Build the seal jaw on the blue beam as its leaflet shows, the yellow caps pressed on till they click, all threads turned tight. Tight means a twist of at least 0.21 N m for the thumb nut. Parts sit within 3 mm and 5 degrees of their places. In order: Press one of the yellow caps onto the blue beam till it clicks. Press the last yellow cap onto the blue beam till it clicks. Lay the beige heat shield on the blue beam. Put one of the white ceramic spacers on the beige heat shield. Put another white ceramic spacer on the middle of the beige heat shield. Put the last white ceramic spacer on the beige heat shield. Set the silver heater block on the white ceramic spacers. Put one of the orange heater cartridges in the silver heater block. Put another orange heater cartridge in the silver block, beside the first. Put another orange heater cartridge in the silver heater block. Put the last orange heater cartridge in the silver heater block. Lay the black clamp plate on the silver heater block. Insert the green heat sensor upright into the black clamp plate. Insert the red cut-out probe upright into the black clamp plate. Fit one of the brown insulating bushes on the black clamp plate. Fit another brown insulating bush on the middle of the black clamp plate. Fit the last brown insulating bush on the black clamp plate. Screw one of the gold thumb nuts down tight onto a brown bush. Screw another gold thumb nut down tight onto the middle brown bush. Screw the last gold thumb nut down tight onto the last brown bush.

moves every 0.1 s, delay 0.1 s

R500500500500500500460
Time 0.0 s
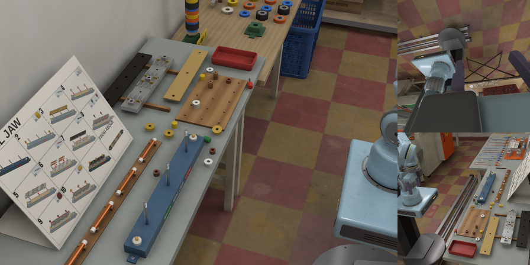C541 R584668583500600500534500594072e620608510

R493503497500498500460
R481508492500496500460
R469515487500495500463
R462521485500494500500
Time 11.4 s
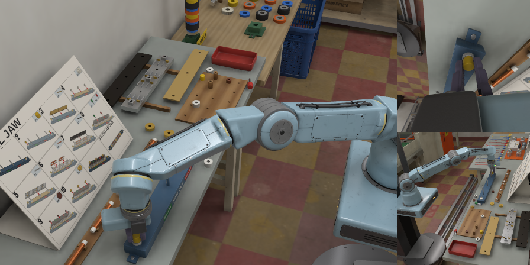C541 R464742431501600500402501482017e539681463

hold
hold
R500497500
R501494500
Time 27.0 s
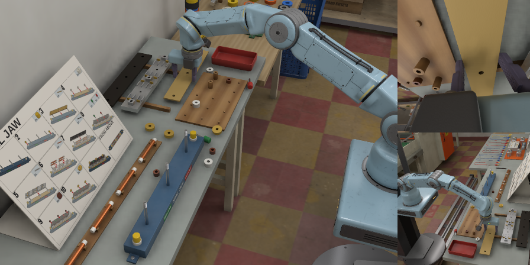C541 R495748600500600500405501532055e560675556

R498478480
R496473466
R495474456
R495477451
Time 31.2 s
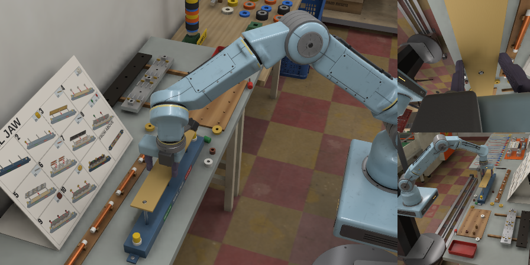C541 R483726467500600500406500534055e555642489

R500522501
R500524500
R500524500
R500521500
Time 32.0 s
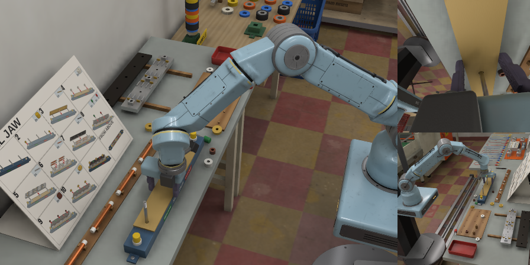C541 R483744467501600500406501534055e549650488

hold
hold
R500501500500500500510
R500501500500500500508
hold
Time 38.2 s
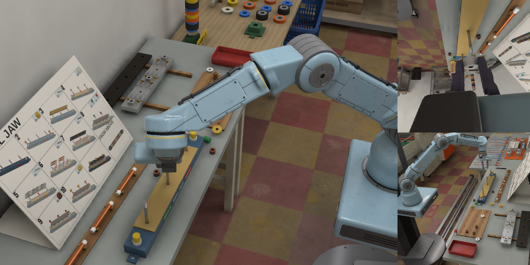C541 R481712461500590544400501498023e556645468

R475504465500490500500
R480514473500492500500
R486520482500494501500
R492521490500496501500
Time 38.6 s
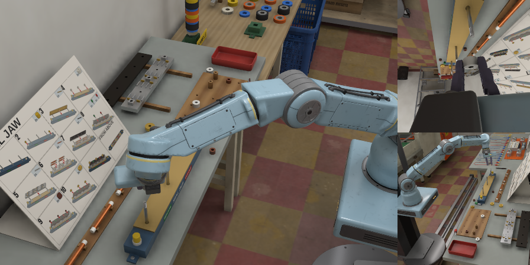C541 R471715447494590544401501485023e549660458

R497516497
R499512499
R500507500
hold
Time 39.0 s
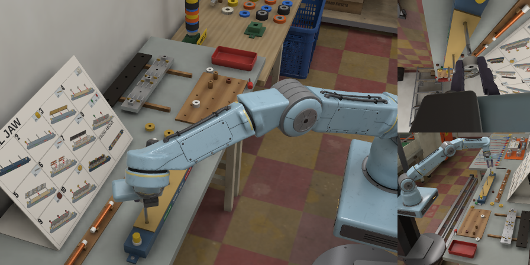C541 R470721445493590543401500483023e548665456

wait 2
R500501500
R500504500
R500508500
R500512500
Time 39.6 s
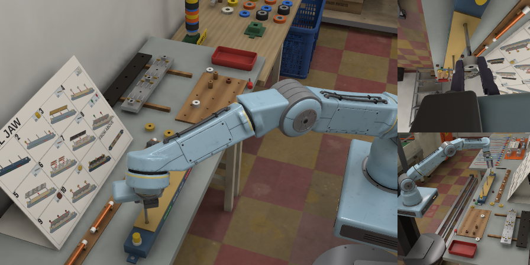C541 R470722445493590543401500483023e548665456

R500518500
R499523500
R499526500
R500526500
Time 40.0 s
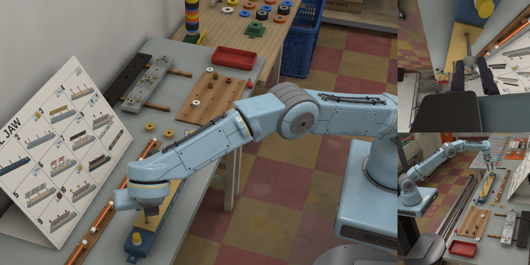C541 R470729445493590544401501483023e546667456

R500524500
R500520500
R500513500
R500508500
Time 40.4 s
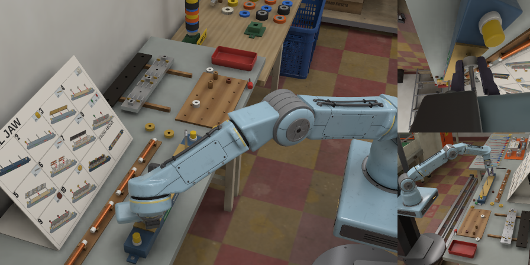C541 R470740445493590544401500483023e545671456

hold
hold
R500501500500500500510
R500501500500500500507
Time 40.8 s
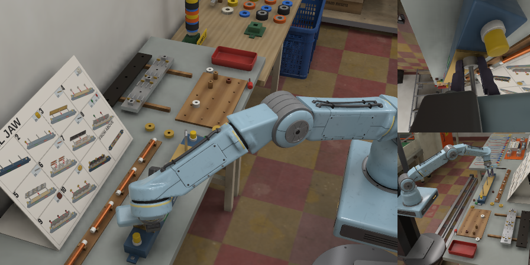C541 R470742445493590543401500483023e545672456

hold
hold
R500500500
R501496501
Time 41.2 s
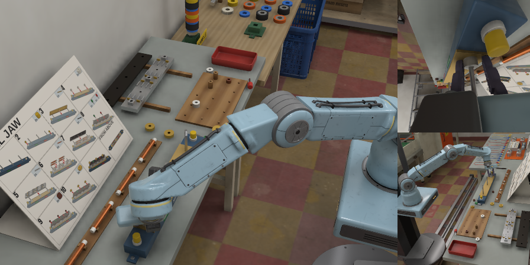C541 R470742445493590543401500483030e545672456

R502490501
R501477500
R500466500
R500455500
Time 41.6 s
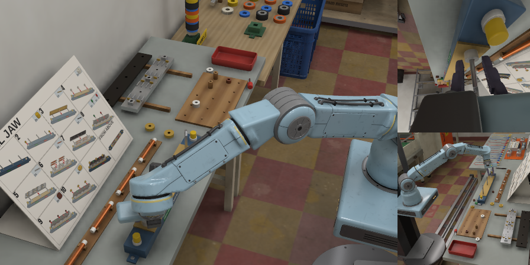C541 R471738445493590543401500483030e546669456

R501451501
R501450504500502500500
R503456510500505499500
R506468524500510499500
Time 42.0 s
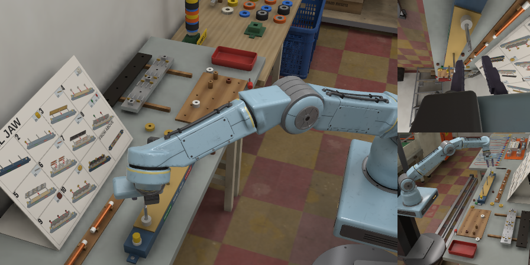C541 R471717446493590543401500484030e549663457

R510482538500514500503
R512493547500516500503
R513501549500516500500
R513506550501516500500
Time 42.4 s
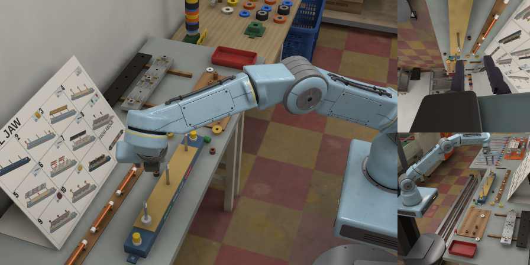C541 R474708461502590544400500503033e551654464

R514507550500515500500
R514509551500515499500
R513510551500514500500
R513511549500514500500
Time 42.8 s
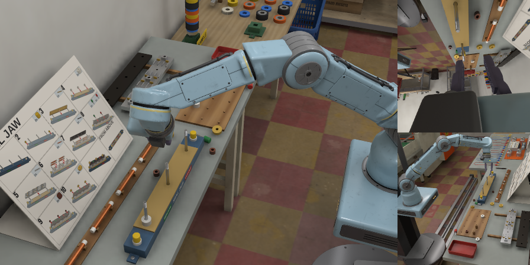C541 R479710480511590543403500523033e552647476

R514511550500514500500
R512512549500514500500
R512513548500514500500
R513514549500514500500
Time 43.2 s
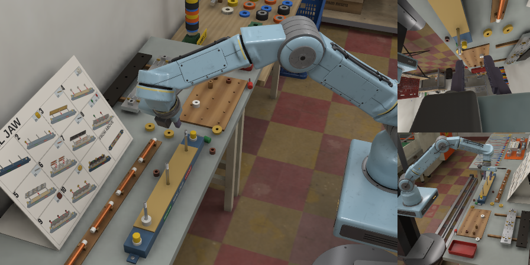C541 R485716505521590539411501546033e553645487

R513514549500514500500
R513515549500514500500
R512516547500514500500
R512518548500514500500
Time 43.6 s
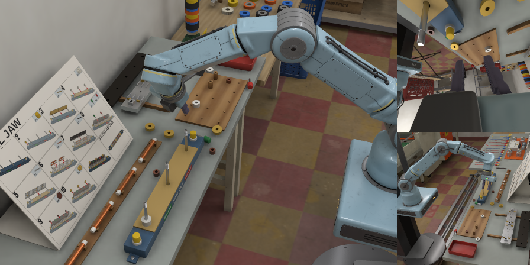C541 R491722527529590533423501564033e552646498

R512518548500515500500
R512519546500514500500
R511521543500514500500
R510522539501513500500
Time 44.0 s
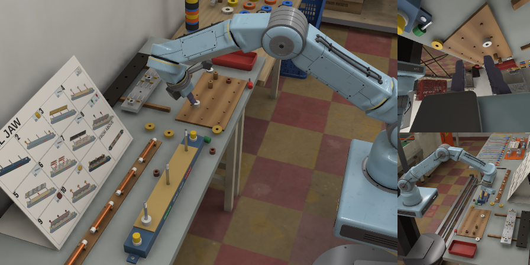C541 R495729545535590527437501578033e549652510

R508522532501512500500
R506519522500509500500
R504516514500507500500
R502508506
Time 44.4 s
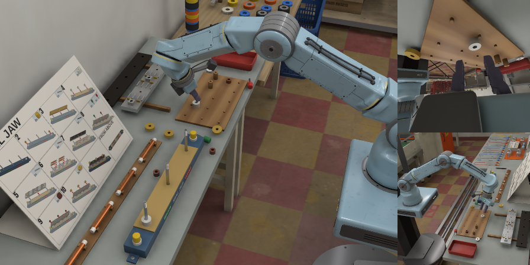C541 R499740562540590520454501589033e547660520

hold
R500500500
hold
hold
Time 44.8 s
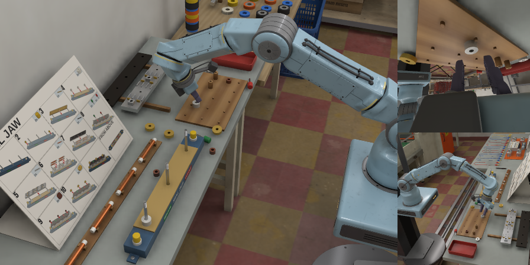C541 R500742563540590519457500590033e546662521

hold
R500504500
R500508500
R500511500
R500512500
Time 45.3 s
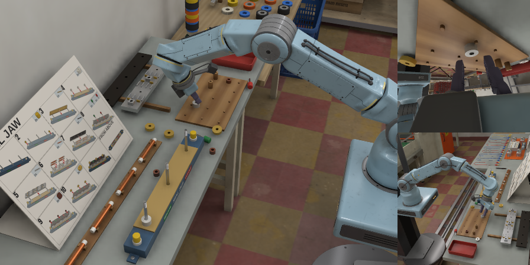C541 R500743563540590519457500590033e546663521

R500510501
R499508502
R499505502
R499503501
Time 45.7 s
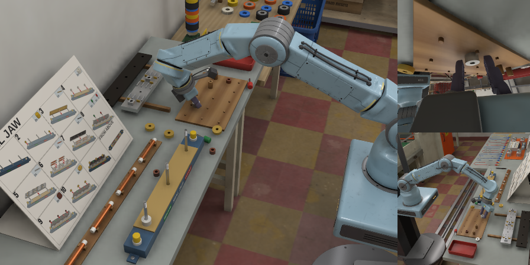C541 R500748564540590519457500590033e545665522

R499501501
hold
R500500500
R500499500500500500481
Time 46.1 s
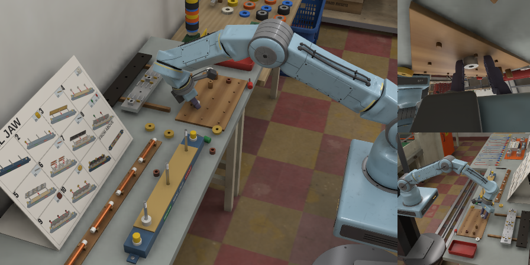C541 R499749564540590519457500590033e544666522

R500500500
hold
hold
R500499499
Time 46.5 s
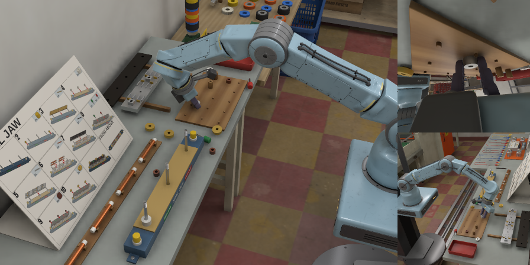C541 R499749564540590519457500590022e544666522

R499493496
R498485491500499500500
R496477479500498500500
R493473468500497500500
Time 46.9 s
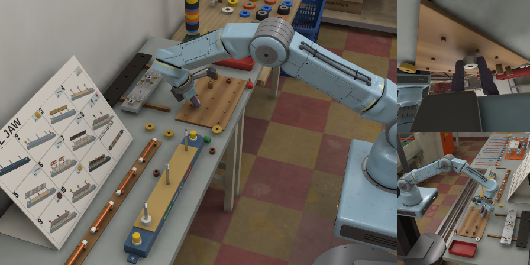C541 R499745562540590519457500590022e545664521

R491471460500496500500
R491473457500496500500
R490475455500497500500
R490476456500497499500
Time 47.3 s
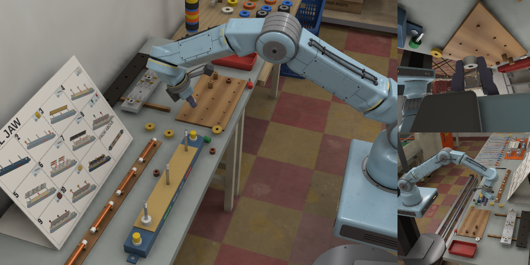C541 R496733546539590521452500588022e547655511

R490477456499497499500
R490478454499497500500
R490479454500496500500
R490481454500496500500
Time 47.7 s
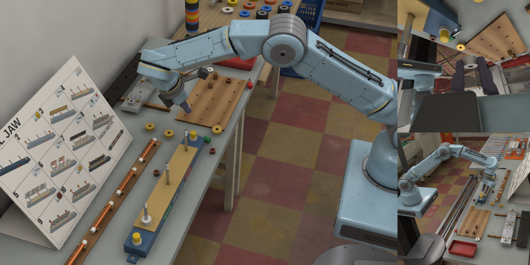C541 R492723526538590522448501585022e548651500

R490482454500497500500
R490483453500497500500
R490485451500497500500
R489488452500496499500
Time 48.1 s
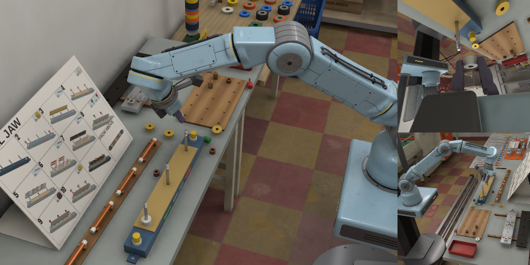C541 R488716508536590525444500583022e548650489

R489493451500496499500
R490499453500496500500
R492506460500497500500
R493512468499497500500
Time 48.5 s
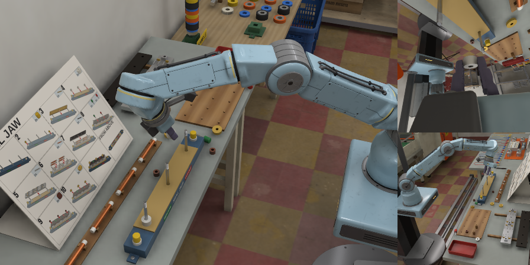C541 R483712484535590527438500579022e546656478

R495518479
R497519488500499500500
R499516495
R500512498
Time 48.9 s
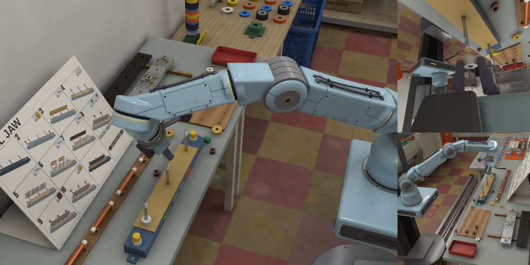C541 R481718474534590528436500577022e544662473

R500506500
hold
hold
hold
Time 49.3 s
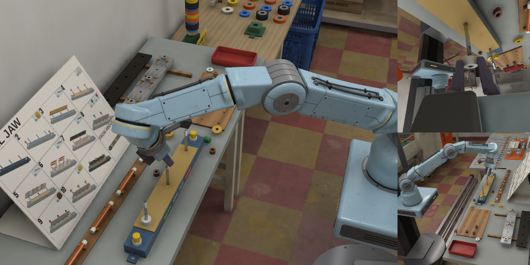C541 R481722474534590528436500577022e543663472

R500500500
R499502500
R499505500
R500508501
R500515500
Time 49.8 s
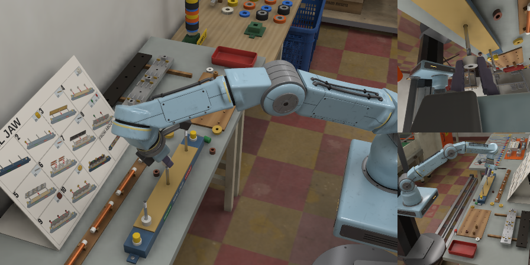C541 R481723474534590528436500577022e543664472

R500522500
R500527500
R500528500
R500526500
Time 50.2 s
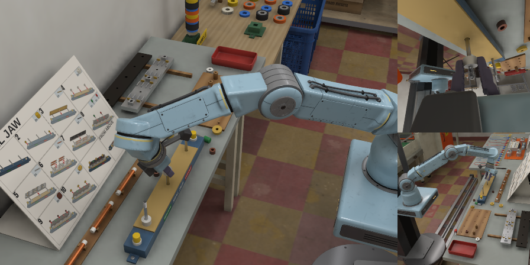C541 R481733474535590528436500577022e542667472

R500524500
R500516500
R500509500
hold
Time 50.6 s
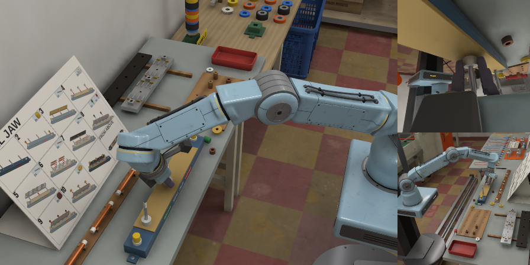C541 R481742474534590528436500577022e540670472

hold
R500502499500500500510
R500502499500500500508
hold
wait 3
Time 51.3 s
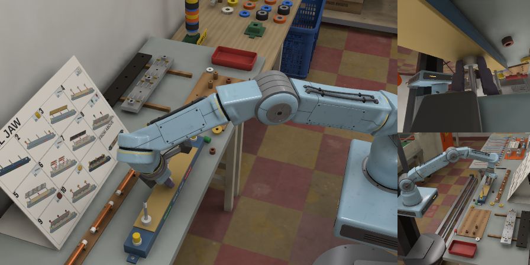C541 R481742474534590528436500577024e540671472

R500500500
hold
R500499500
R501495500
R501488499
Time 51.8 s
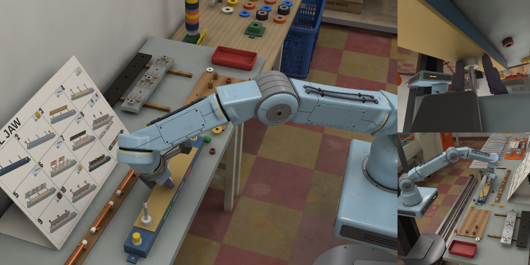C541 R481742474534590528436500577030e540671472

R501474499
R500461499
R500452500
R499448500
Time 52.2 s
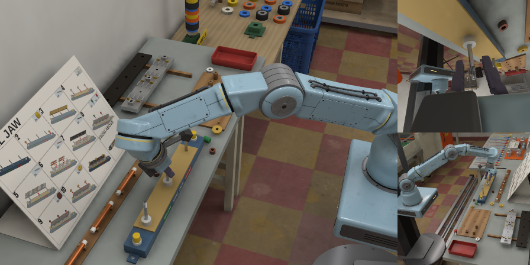C541 R481729473534590528436500577030e542666472

R500447501
R501448503500499500500
R504458513500497500500
R506471525500496499500
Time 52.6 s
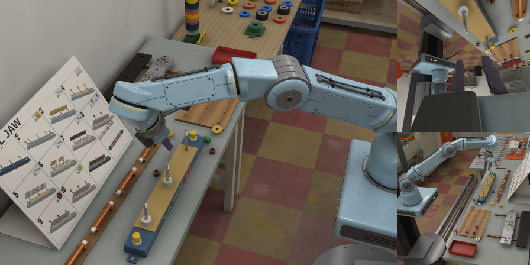C541 R481706475533590529435500576030e545661472

R509488538500495499500
R512500548500494500500
R514507553500494500500
R513510553500495500500
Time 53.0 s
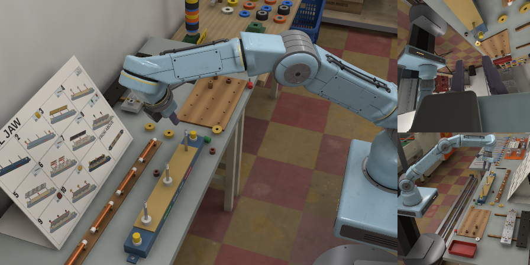C541 R485702489532590531430500571030e550650480

R512512552500495500500
R513512552500495500500
R513512553500495500500
R513512552500495501500
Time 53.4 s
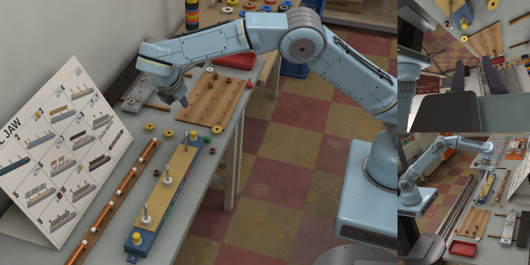C541 R491707516530590533424501565030e554642491

R513512552501495501500
R513513551501495500500
R512514551500494500500
R513514552500494500500
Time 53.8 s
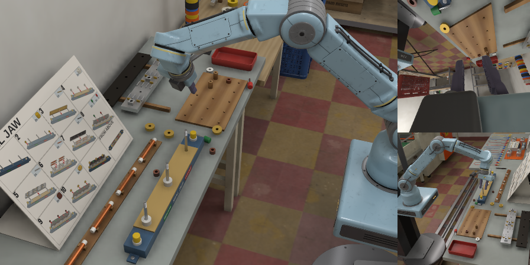C541 R496713538527590535419501559030e557639502

R513514551500495500500
R512515550500496500500
R513516551500495501500
R513516552500495501500
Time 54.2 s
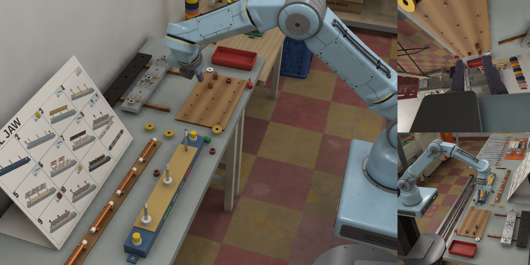C541 R501720561524590537415501553030e559640513

R513516551500495500500
R512517551501495500500
R512518550501495500500
R513519550500494500500
